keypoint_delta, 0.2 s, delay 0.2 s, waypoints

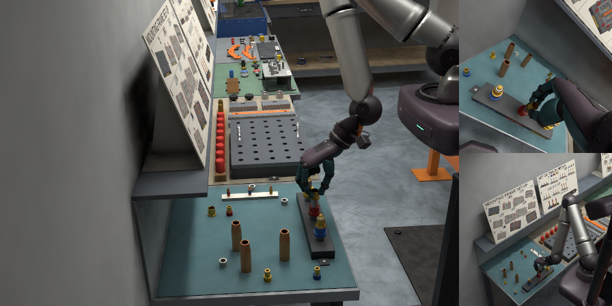R 182 641 1050, -1 100 -2, -100 -1 -1, 12, tips 15 34 124, 24 61 126, 6 61 125, -10 43 56, -22 42 51. Base. Camera 753, -3 45 89, 100 6 0

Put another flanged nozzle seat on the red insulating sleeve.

R499512499490500502514501502t501513496i499492498m500494498r500499501l501499501 B500501500
